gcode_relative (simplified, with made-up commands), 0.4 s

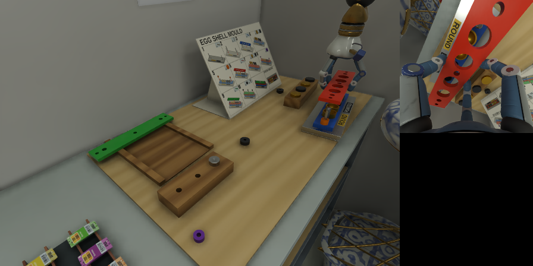R 383 55 136, 2 0 -100, 99 13 2, 61, tips 0 -48 147, 28 19 146, -28 19 146. Base. Camera 204 846 425, 60 -58 -55, -72 -69 -5

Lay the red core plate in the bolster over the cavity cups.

G91 G1 X0.0 Y0.0 Z0.0 A0.0 B0.0 C0.0 S45.7
M100 (base) 0.0 -15.8 0.0
